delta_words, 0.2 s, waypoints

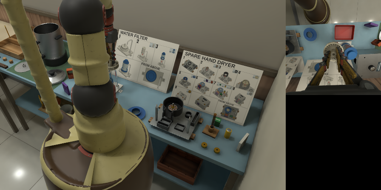R -185 703 1067, -1 100 1, -87 -1 50, 19. Base. Camera 969, -1 67 74, 100 2 0

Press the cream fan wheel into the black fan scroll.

R right 91 down 2 near 46 tipnear 1 tipright 1 close 10
